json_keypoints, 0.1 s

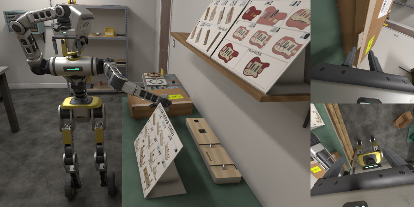R 278 22 512, 0 0 -100, 0 -100 0, 110. L 177 610 136, -85 27 -45, -46 2 89, 36. Base. Camera 1545 322 783, -90 14 -42, 14 99 4
{"right": {"points": [278.3, 21.7, 631.9, 278.4, 86.7, 511.9, 278.3, -43.3, 511.9]}, "left": {"points": [279.8, 577.7, 189.2, 164.4, 610.2, 160.4, 190.2, 609.3, 110.7]}, "base": [0.0, 0.0, 0.000]}

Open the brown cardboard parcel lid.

{"right": {"points": [278.4, 21.5, 632.0, 278.4, 86.6, 512.0, 278.3, -43.4, 512.0]}, "left": {"points": [282.4, 573.1, 167.4, 169.8, 618.2, 145.7, 191.1, 611.9, 94.3]}, "base": [0.2, 0.0, 0.000]}
